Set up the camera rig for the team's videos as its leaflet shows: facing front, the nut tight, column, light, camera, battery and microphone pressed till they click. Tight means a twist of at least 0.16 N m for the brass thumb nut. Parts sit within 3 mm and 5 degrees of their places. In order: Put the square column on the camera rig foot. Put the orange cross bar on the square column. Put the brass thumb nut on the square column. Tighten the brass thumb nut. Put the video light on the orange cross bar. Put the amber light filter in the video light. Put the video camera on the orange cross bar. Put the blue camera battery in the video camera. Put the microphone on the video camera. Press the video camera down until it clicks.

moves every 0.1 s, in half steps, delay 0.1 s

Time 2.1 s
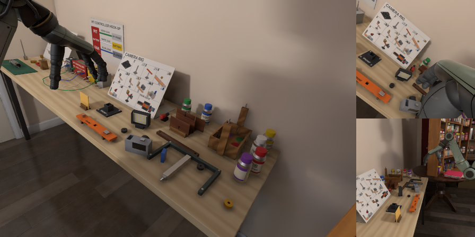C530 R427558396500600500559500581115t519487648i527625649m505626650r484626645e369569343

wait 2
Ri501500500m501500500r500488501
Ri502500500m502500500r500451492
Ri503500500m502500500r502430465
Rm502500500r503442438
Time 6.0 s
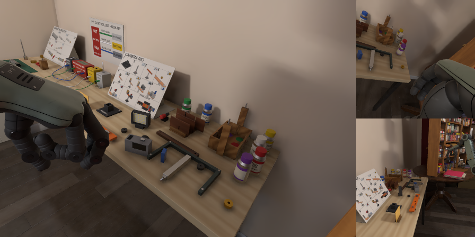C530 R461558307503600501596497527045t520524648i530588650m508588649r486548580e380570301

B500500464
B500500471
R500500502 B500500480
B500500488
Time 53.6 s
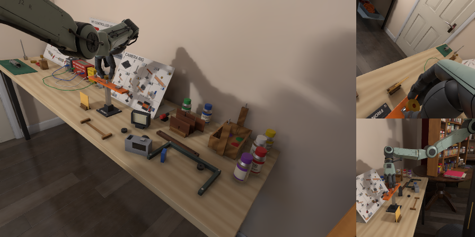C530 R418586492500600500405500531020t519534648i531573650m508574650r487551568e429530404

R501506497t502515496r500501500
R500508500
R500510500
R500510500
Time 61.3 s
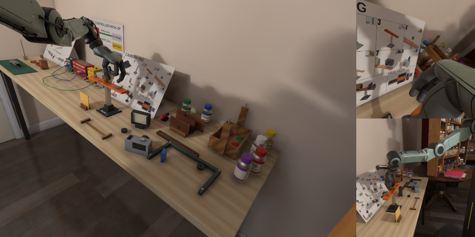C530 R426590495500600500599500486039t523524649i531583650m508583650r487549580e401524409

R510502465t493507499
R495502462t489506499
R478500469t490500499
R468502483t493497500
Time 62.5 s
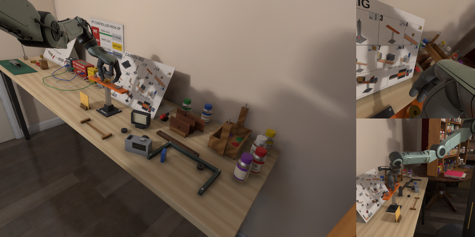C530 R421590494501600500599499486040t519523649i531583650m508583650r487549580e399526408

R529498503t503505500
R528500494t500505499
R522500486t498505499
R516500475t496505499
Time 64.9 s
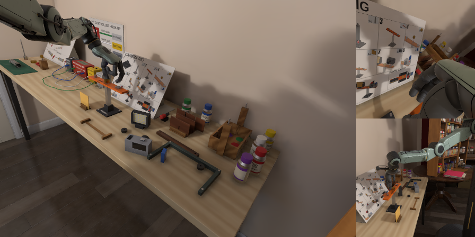C530 R425590495500600501599500486037t522526649i531583650m508583650r487549580e400522410

R520502473t495507498
R507502467t493504499
R492502465
R478502473t495497500
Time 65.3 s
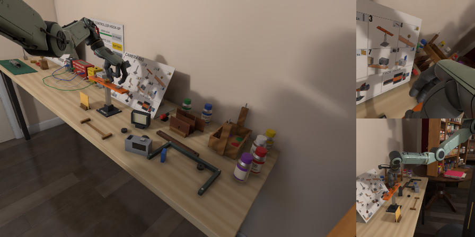C530 R429590490500600501599500485027t519536647i531583650m508583650r487549580e403532405

R472502486t497495501
R470502498t499492501
R468502508t501490502
R471502518t503488503
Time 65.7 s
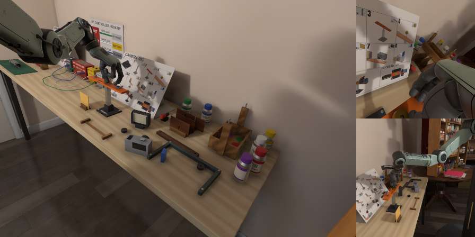C530 R424590487500600500599500485026t514538646i531583650m508583650r487549580e401537401

R480500527t506487503
R493498533t509491502
R507500533t510497501
R518498524t508502500
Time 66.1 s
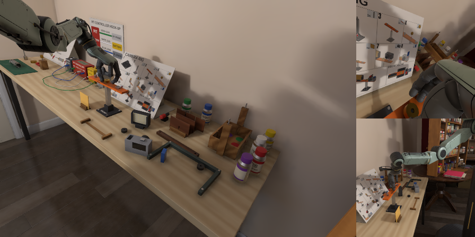C530 R421591492501600500599499486041t518523649i531583650m508583650r487549580e399529406

R523498513t504504500
R526498502t502505499
R527498495t500505499
R524500485t498506499
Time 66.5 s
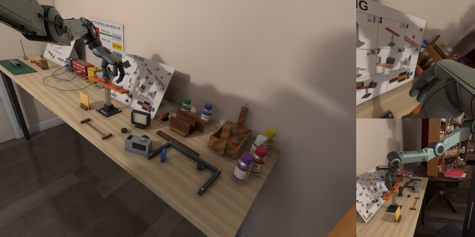C530 R425591495500600500599500486040t524524650i531583650m508583650r487549580e401522410

R518502474t495505499
R510502465t494504500
R499502457t491502500
R484502459t491499500
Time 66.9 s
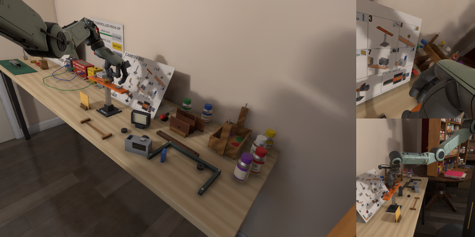C530 R430590490500600501599500485030t524533648i531583650m508583650r487549580e403533404

R466502471t493497500
R457502492t500497500
R456502508
R463500525t503499500
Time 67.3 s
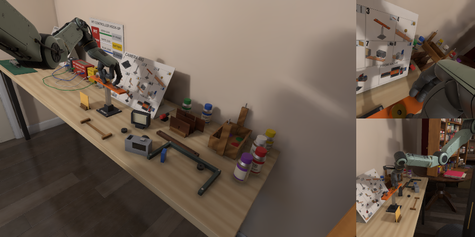C530 R422591485500600501599500486033t517530648i531583650m508583650r487549580e400540399

R476498536
R487498534498494501500t501498500i500502500m500502500
R497498520501478502500
R500498504501466502500
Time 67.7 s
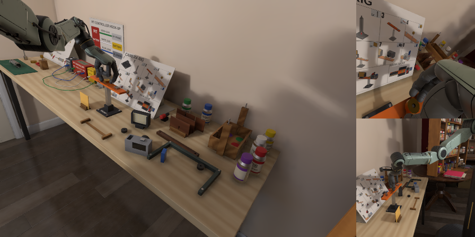C530 R418591491500600500599500487035t519529648i531583650m508583650r487549580e397529406

R503500496500462500500
R501498497502462499500
R499502498502456499500
R500502500500442500500
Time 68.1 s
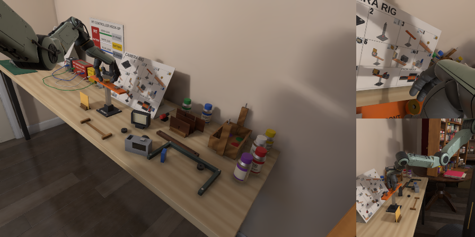C530 R418590492500600500598500519038t519528648i531585650m508585650r487549580e398541398

R502500499500432500500
R501500497501428502500
R501500497501428502500
R500500500501428502500
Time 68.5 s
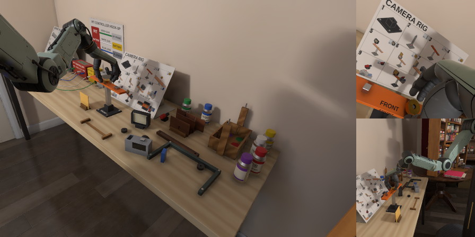C530 R418591492500600499576500565038t519528648i531585650m508585650r487549580e403554387

R501500502503428501500
R500500500501430502500
R502500499501430502500
R502500499501430502500
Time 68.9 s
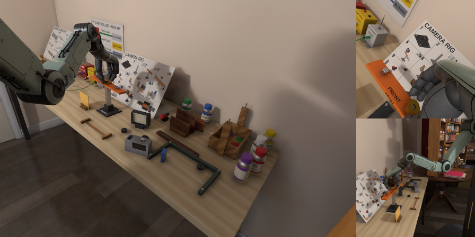C530 R418591492501600500531500595038t519528648i531585650m508585650r487549580e409560380

R502502499501432502500
R501500502499432503500
R501500502499430503500
R500500500499430503500
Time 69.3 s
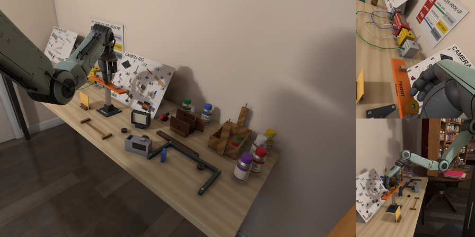C530 R418591492501600500485500599038t519528648i531585650m508585650r487549580e416559381

R502500499499430503500
R500498500499428503500
R500498500498428501500t500501500i500498500m500498500
R500498500498440501500t500504500i500495500m500495500
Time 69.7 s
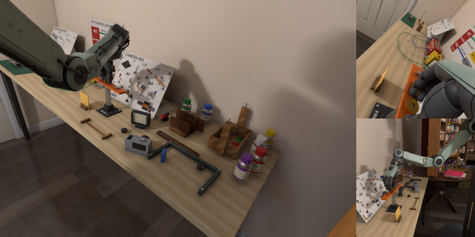C530 R418591492501600501431500572038t519528648i531585650m508585650r487549580e423550389

R502498499499452503500
R501498497499458503500t500504500i500495500m500495500
R500498500498458501500t500503500i500495500m500495500
R500498500500466500500t500503500i500495500m500495500
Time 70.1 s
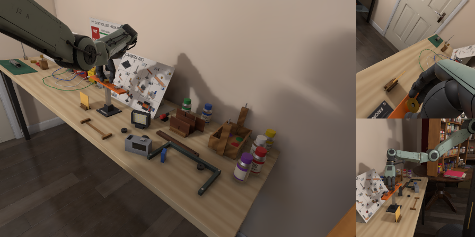C530 R418591492500600500409500542027t520532648i531579650m508579650r487549580e428538399

R498498501500484500500t500503500i500495500m500495500
Rt500499500i499500500m500495500
R499500498500500500500t500502499i499498499m500499499
R501500497t501509498i499496498m500498498r500500498
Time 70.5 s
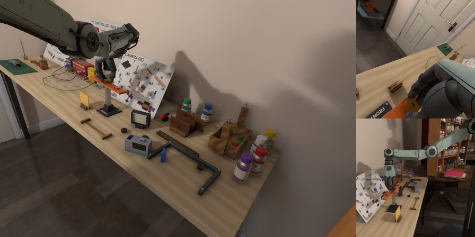C530 R418591492500600500405500531024t519532649i531576650m508574650r487549580e429529404

R502500499t501512497i500494498m500497498r500500496
Rt501511498
Rm499496499r500500497
Rr500500497
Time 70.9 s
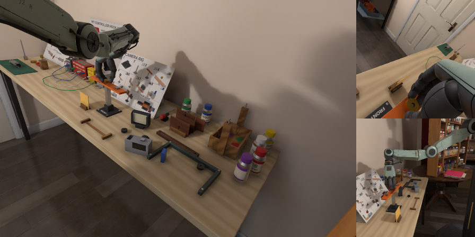C530 R418591492500600500405500531022t519534648i531575650m508574649r487549576e429530404

Rr500500497
R500500500500502500500t501512497i498493499m500495498r500500497
R500500500500516500500t502520494i498490497m500491496r500501497
R500498500500534500500t503524492i498487496m500489495r500501497
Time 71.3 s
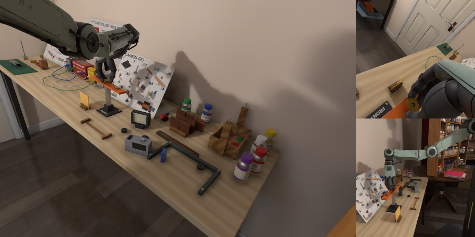C530 R418591492500600500406500533021t519534648i531575650m508574650r487549572e429530404

R499498498500542500500t503526491r500501497
R499498498500542500500t504528490i497485495m499488494
R500498500500546500500t504531488i497484494m499486493r500501498
R497498499500558500500m499486494r500502498
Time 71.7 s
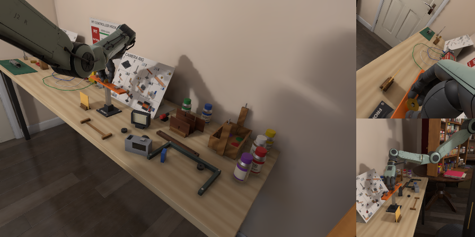C530 R418591492500600500421500561019t519536648i531575650m508573649r487550569e427542396

R497498499502570499500i497483494
R497498499502572499500
R498498501500570500500
R496498502500570500500
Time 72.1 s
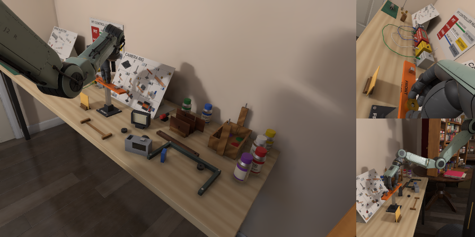C530 R418591492500600500461500592019t518536648i531575650m507572649r487552567e421555385

R496498502502552499500
R496498502501522497500
hold
hold
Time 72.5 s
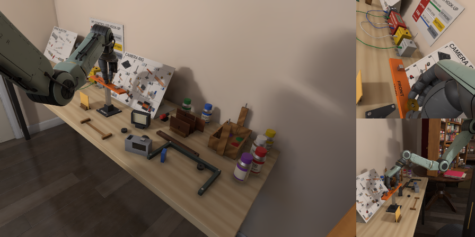C530 R418591492500600500490500600019t518535648i530574650m507572649r487552567e416559380

R499498503500528500500
R496498502500558500500
R496498502499568498500
R497498504499568498500t506531488m500488494
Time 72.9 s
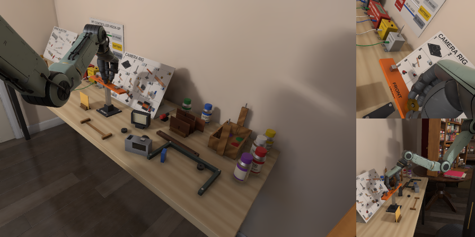C530 R418591491499600500518500598019t518536648i530574650m507572649r487552567e413560379

R497498504499570498500
R497498504499570498500
R496498505499572498500
R496498505499574498500
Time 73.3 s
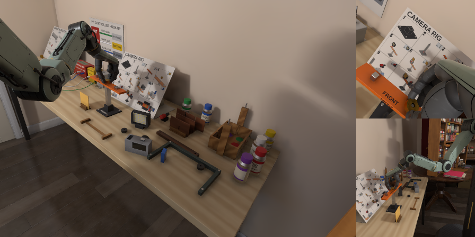C530 R418591491499600500565501576019t518535648i530574650m507572649r487552567e406558382

R498498505499558498500
R498496505499528498500
hold
hold
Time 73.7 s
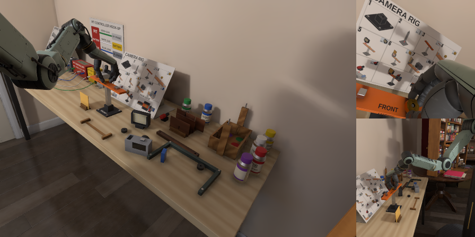C530 R418591491500600500587500549019t517535648i530574650m507572649r487552567e402552389

R498498505500528500500
R498498505500558500500t508532488m500488495
R498498505499562498500
R499498507497550499500
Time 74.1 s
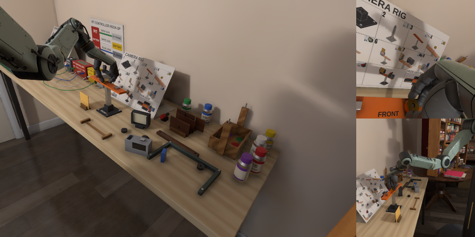C530 R418591491500600501597500524019t518535648i530574650m507572649r487552567e400547393

R499498507498542501500
R499498507500540500500
R499498507500534500500
R501498506500520500500
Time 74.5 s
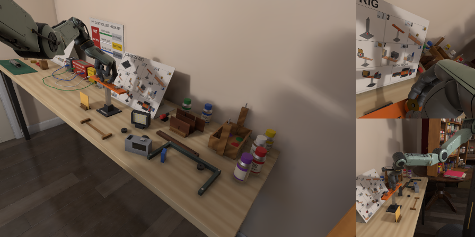C530 R418591491500600501600500491019t518535648i530574650m507572649r487552567e397534403

hold
hold
R501502502500500500500
hold
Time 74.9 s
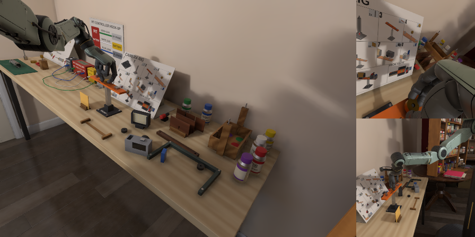C530 R418591491500600501599500486019t518535648i530574650m507572649r487552567e397529406

hold
hold
R501502502500500500500
hold
hold
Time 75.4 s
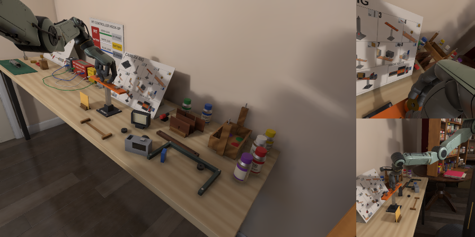C530 R418591491501600501599499485019t519535648i530574650m507572649r487552567e397530405

hold
Rt506528490i498484494m500490495
Rt503513497i499493498m500495498
Rt499500500i499500500m500500501
Rt500499500i500501500m500501500
R501502502i500501500
Rt501500500i500501500m500500499
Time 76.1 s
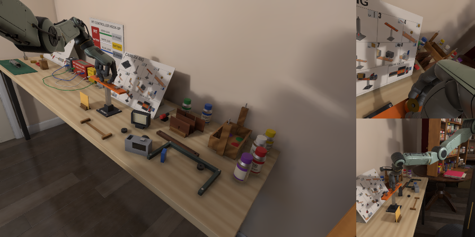C530 R418591491501600502599499485023t518533648i530576650m507574650r487552567e397530405

Rt501499500i500502500m500501500
Rt501495500i500505500m500507500r500499502
Rt501491500i500508500m500512500r500498506
Rt501494500i500507500
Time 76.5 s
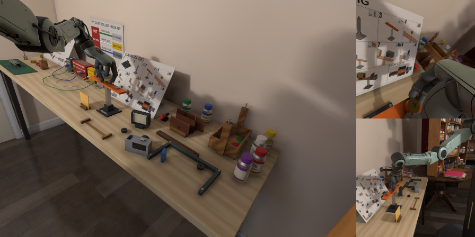C530 R418591491501600501599499485030t519530648i531580650m507579649r487551568e397530405

Rt500498500m501505500r500499507
Rr500499506
Rr500499506
hold
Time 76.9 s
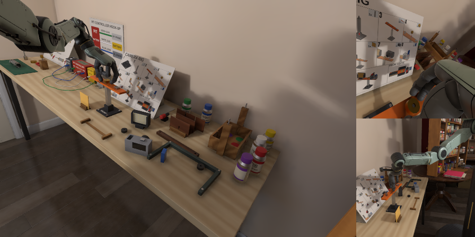C530 R418591491501600501599499485041t519526648i531585650m508586649r487549577e397530406

Ri500499500r500499502
R500498500498484501500t500501500
R499498503498462501500t501507499i500496499m500497499r500500498
R501498502500452500500t500501501i501500500m500499501r500500499
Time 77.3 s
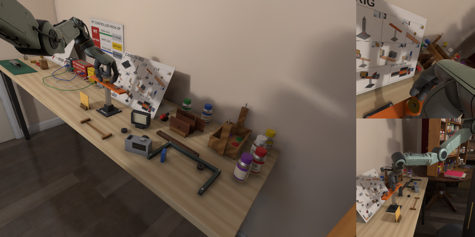C530 R418591491500600500600500490040t519526648i531585650m508586649r487548580e397532404

R501498502500450500500t500504500i500498500m500499500
R501500502500444500500t500498501i500502501m500500501r500500501
R500500500500434500500i500501500
R500500500500428500500t500498500
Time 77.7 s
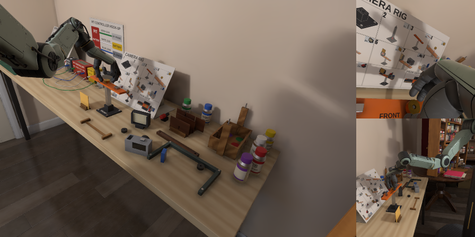C530 R418591492500600500594500535036t520529649i531584650m508585650r487548579e399546395

R502500499503428501500
R501500497501428502500
R501502497500426500500
R500502500501428502500
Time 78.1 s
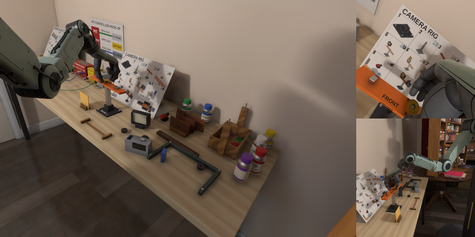C530 R418590492501600499561500580038t520528649i531584650m508585650r487548579e405557384

R501500502501430502500
R501498502501432502500
R500500500501432502500
R500502500499430503500
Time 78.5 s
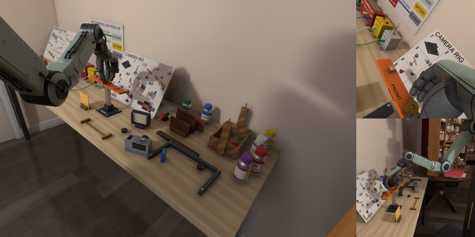C530 R418590492501600500511500599038t520528649i531584650m508585650r487548579e412560380

R500502500499430503500
R501500502499432503500
R502500499499432503500
R502498499499428503500
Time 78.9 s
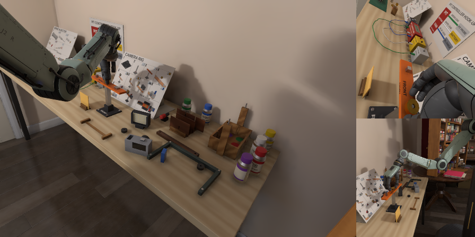C530 R418591492501600500460500592038t520528649i531584650m508585650r487548579e419557383

R500500500499426503500
R500498500499434503500t500503500i500497500m500496500
R500498500498446501500t500505500i500495500m500495500
R500498500498454501500m500494500
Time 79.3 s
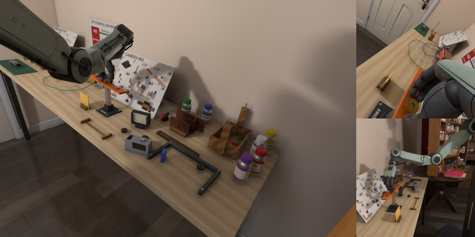C530 R418591492501600501420500560034t520529649i531583650m508582650r487548579e425546393

R499498498498458501500t500504500i500495500m500494500
R499498498498462501500t500503500i500495500m500494500
R500498500498476501500t500504500i500495500m500494500
R500498500t499499500i500495500m500499500
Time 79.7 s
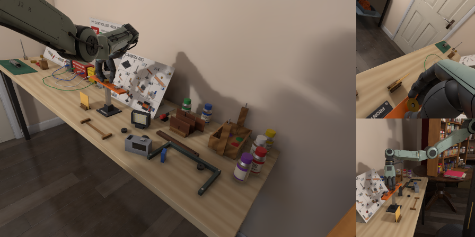C530 R418591492500600500405500533024t520533649i531577650m508576650r487548579e428532402

R500498500500498500500t500505499i499498499m500497498
Rt501518495i498492497m499491496r500500498
R502500499t502530489i498487495m499486493r500500496
Rt503534488i498485495m499484493
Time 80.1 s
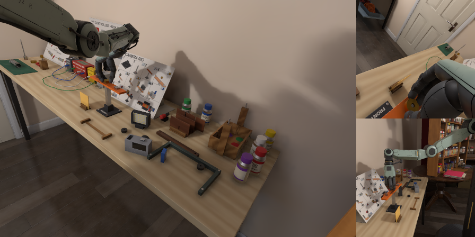C530 R418591492500600500405500531021t520535648i531575650m508574650r487549578e429529404

Ri497484495m499484493r500500496
Rr500500497
Ri497483494r500500497
Rr500501497
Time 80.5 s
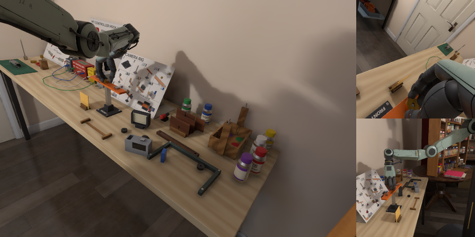C530 R418591492500600500405500531018t520536648i531575650m507573649r487549573e429529404

R498500501500508500500
R498500501500526500500r500501497
R499498498500538500500
R499498498502542499500m500487494r500501497
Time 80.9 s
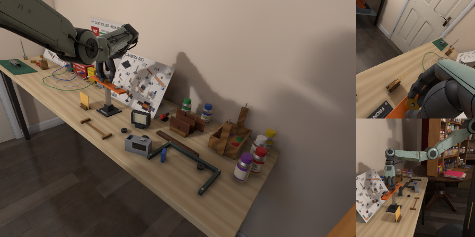C530 R418591492500600500410500543018t520536648i532574650m507572649r487550570e428534401

R498500501502544499500
R498500501500554500500
R498498501500566500500
R498500501500572500500
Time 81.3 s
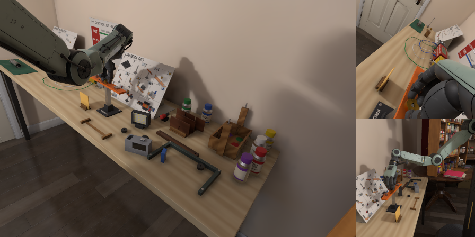C530 R418591492500600500432500573018t519536648i532574650m508572649r487551568e425547392

R498500501502572499500
R498498501502570499500
R498498501502562499500
R499498503502538499500
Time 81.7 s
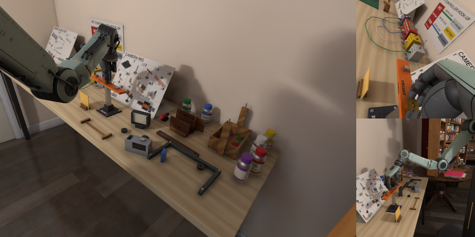C530 R418591492500600500479500598018t519536648i532574650m508572649r487551568e418558382

hold
hold
R499498503500504500500
R499498503500528500500
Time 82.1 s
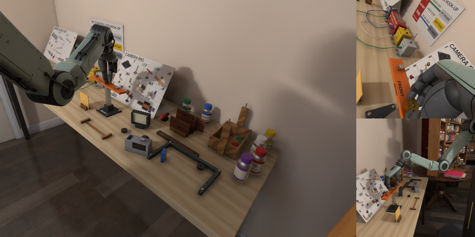C530 R418591492500600500490500600018t518536648i532574650m508572649r487551568e416559380

R497498504500556500500t506532487r500501500
R497498504500568500500
R497498504499570498500
R497498504499570498500
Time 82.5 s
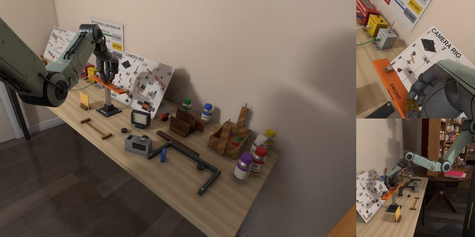C530 R418591491499600500531500595018t518536648i532574650m508572649r487551567e411560380

R497498504501570497500
R497498504501572497500
R498498505499574498500
R498498505499558498500
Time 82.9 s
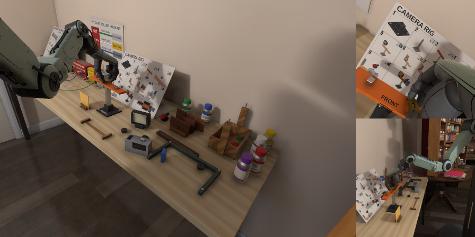C530 R418591491500600501576500566018t518536648i532573649m508572649r487552567e404557384

R500498504499528498500t509532488
hold
hold
R501498502500524500500t512533488
